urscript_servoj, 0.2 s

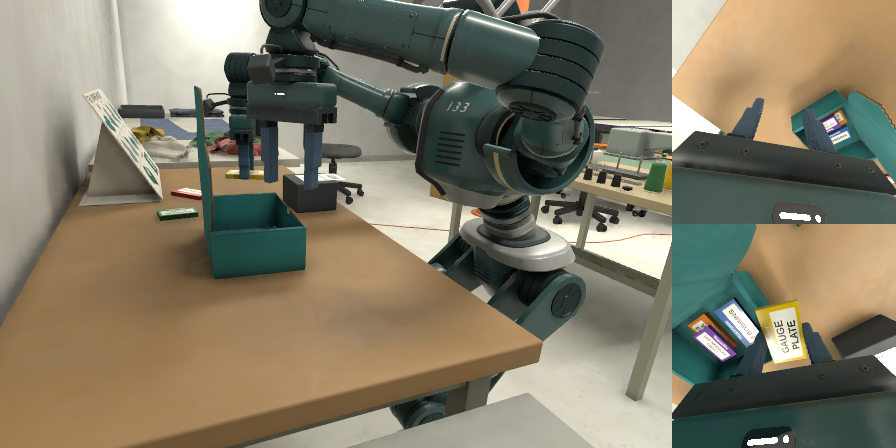R joints 114 26 -108 83 -67 87 -112, 509 -122 125, -1 0 -100, -27 -96 0, 49. L joints 117 44 -99 85 -72 102 -97, 495 254 194, 0 2 -100, 67 -75 -1, 55. Torso joints 236. Base. Camera 619 817 319, -31 -90 -31, -95 31 4
servoj([1.9940, 0.4583, -1.8819, 1.4475, -1.1753, 1.5167, -1.9489]) # right
rq_move(141) # right
servoj([2.0395, 0.7692, -1.7258, 1.4861, -1.2652, 1.7798, -1.6921]) # left
rq_move(127) # left
set_torso([0.236])
set_base([0.000, 0.000, 0.0000])

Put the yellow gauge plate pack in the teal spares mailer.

servoj([1.9574, 0.3146, -1.8442, 1.3461, -1.1744, 1.5229, -2.0627]) # right
rq_move(164) # right
servoj([2.0378, 0.7707, -1.7262, 1.4879, -1.2657, 1.7778, -1.6920]) # left
set_torso([0.237])
set_base([0.000, 0.000, -0.0001])
